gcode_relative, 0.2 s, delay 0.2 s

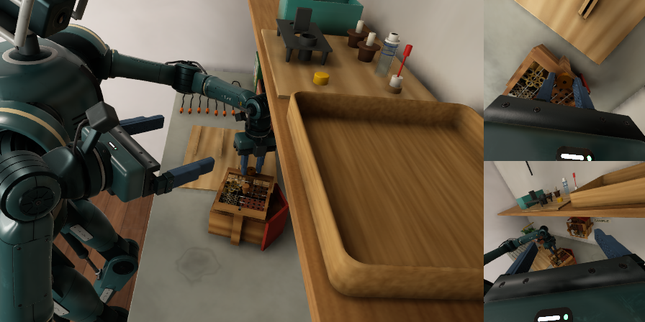R 341 -332 505, 78 62 -13, 61 -79 -7, 110. L 539 64 148, 0 0 -100, 97 24 1, 35. Base. Camera 352 -792 822, 14 79 -60, 99 -10 11

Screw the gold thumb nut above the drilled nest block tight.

T2 G91 G1 X0.0 Y0.0 Z0.0 A0.0 B0.0 C0.2 S21.7
